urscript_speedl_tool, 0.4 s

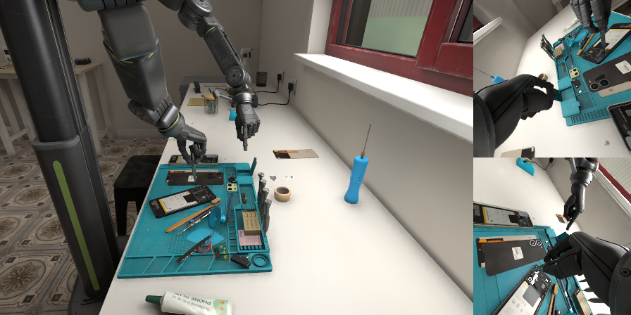R -112 329 631, 2 100 1, 75 -2 66, 2, tips 13 31 105, 20 46 105, 5 46 105, -8 34 52, -18 34 47. L 26 338 781, -6 100 -1, -38 -1 92, 0, tips 28 -65 79, 24 -89 104, 5 -33 54, -8 -32 49, -18 -31 46. Base. Camera 1180, 1 45 89, 100 -2 0

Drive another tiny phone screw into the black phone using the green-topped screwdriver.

speedl(in_tool([0.003, 0.004, -0.002, -0.01, -0.02, 0.75]), a=5) # right
rq_move(255) # right
set_thumb([0.000, 0.000, 0.000]) # right
set_index([0.000, 0.000, 0.000]) # right
set_middle([0.000, 0.000, 0.000]) # right
set_ring([0.000, 0.000, 0.000]) # right
set_little([0.000, 0.000, 0.000]) # right
speedl(in_tool([0.000, 0.000, 0.000, 0.00, 0.00, 0.00]), a=5) # left
rq_move(255) # left
set_thumb([0.000, 0.000, 0.000]) # left
set_index([0.000, 0.000, 0.000]) # left
set_middle([0.000, 0.000, 0.000]) # left
set_ring([0.000, 0.000, 0.000]) # left
set_little([0.000, 0.000, 0.000]) # left
set_base([0.000, 0.000, 0.000])
